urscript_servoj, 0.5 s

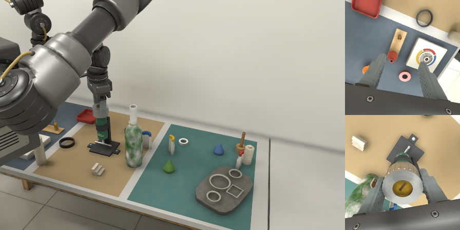R joints 120 1 -126 114 -47 15 42, 434 -53 179, 0 0 -100, 40 92 0, 55. L joints 128 25 -118 134 -59 17 132, 393 179 251, 0 0 -100, -90 -45 0, 55. Torso joints 688. Base. Camera -172 -768 710, 72 47 -51, 58 -82 5
servoj([2.0942, 0.0247, -2.1960, 1.9983, -0.8159, 0.2551, 0.7413]) # right
rq_move(127) # right
servoj([2.2268, 0.4347, -2.0645, 2.3356, -1.0287, 0.2974, 2.2972]) # left
rq_move(129) # left
set_torso([0.688])
set_base([0.000, 0.000, 0.0000])

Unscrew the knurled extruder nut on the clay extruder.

servoj([2.1186, 0.0024, -2.2335, 2.0034, -0.7715, 0.2501, -0.3456]) # right
rq_move(149) # right
servoj([2.2243, 0.4351, -2.0658, 2.3354, -1.0284, 0.2942, 2.2960]) # left
set_torso([0.689])
set_base([0.000, 0.000, 0.0001])
